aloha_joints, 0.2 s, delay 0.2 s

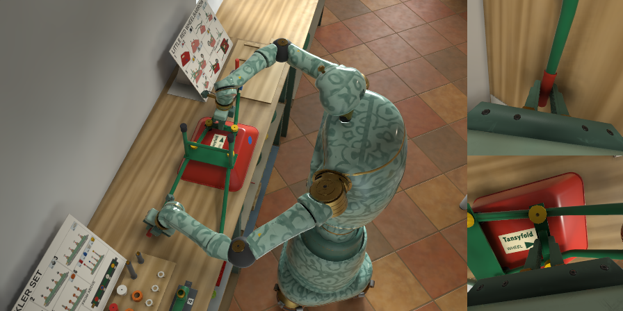R joints 103 26 -96 91 -122 100 32, 540 -108 954, 8 0 -100, 2 -100 0, 15. L joints 79 50 -83 74 -127 58 -81, 660 361 850, 50 -6 -87, -86 6 -50, 20. Torso joints 291. Base. Camera 140 1039 2391, 17 -57 -80, -96 -29 0
[1.373, 0.872, -1.443, 1.288, -2.221, 1.017, -1.405, 0.18, 1.792, 0.459, -1.680, 1.580, -2.129, 1.742, 0.563, 0.14, 0.291, 0.000, 0.000, 0.000]

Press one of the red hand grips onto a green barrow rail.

[1.384, 0.852, -1.457, 1.353, -2.292, 1.052, -1.313, 0.00, 1.792, 0.459, -1.680, 1.579, -2.129, 1.742, 0.563, 0.00, 0.291, 0.000, 0.000, 0.000]
